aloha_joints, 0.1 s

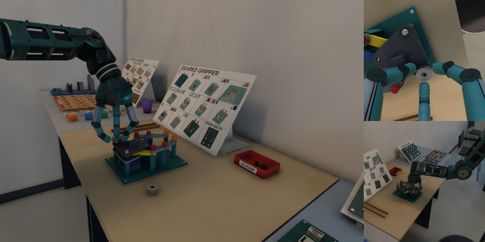R joints -23 15 75 -38 -78 -105, 484 96 90, 1 0 -100, -66 75 0, 31, tips 0 -24 152, 21 12 153, -21 12 152. Torso joints 838. Base. Camera 333 -452 318, 53 79 -31, 84 -53 7
[-0.395, 0.267, 1.317, -0.670, -1.365, -1.833, 0.21, 0.000, -0.024, 0.152, 0.021, 0.012, 0.153, -0.021, 0.012, 0.152, 0.838, 0.000, 0.000, 0.000]

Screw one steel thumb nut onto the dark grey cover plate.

[-0.346, 0.179, 1.440, -0.495, -1.108, -2.305, 0.21, 0.000, -0.024, 0.152, 0.021, 0.012, 0.153, -0.021, 0.012, 0.152, 0.838, 0.000, 0.000, 0.000]
